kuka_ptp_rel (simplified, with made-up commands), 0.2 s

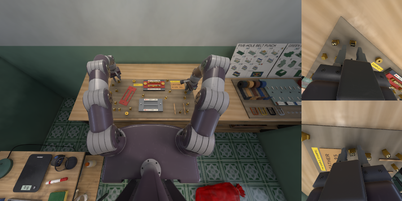R joints 18 53 17 78 0 32 59, 502 -328 40, 0 0 -100, -97 -24 0, 34. L joints 12 67 8 53 -1 49 17, 610 305 68, 6 3 -100, 47 -88 0, 34. Torso joints 736. Base. Head 0 62. Camera 9 0 793, 47 0 -88, 0 -100 0

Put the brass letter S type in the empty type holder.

R: PTP_REL {A1 0.07, A2 0.58, A3 0.19, A4 -0.35, A5 0.27, A6 -0.71, A7 0.07}
